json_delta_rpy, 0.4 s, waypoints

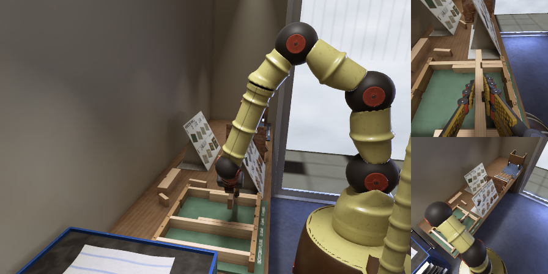R 490 -126 946, 20 -71 -68, -96 -28 1, 18. Base. Camera 103 880 1506, 44 -85 -30, -89 -46 2

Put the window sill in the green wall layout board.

{"arm": {"position": {"x": -1.0, "y": -0.5, "z": -32.3}, "rotation": {"roll": 0.7, "pitch": 0.0, "yaw": 0.2}, "grip": 0.06}, "base": {"forward": 0.0, "left": 0.2, "turn_left": 0.0}}
